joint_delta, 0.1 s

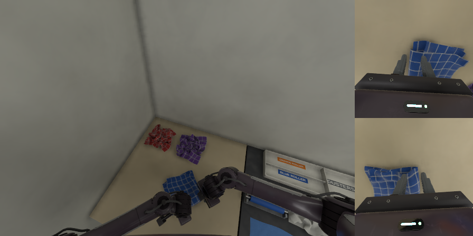R joints 24 40 -73 95 -48 -48 -1, 324 -131 845, 9 4 -100, -89 -44 -10, 34. L joints 5 17 -63 91 -28 -76 27, 263 -8 845, 8 4 -100, 89 44 9, 34. Torso joints 942. Base. Head 0 49. Camera 131 -1 1650, 66 0 -75, 0 -100 0

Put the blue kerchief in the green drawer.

R499492490478527508479500 L515502476480518519503500 B500500500
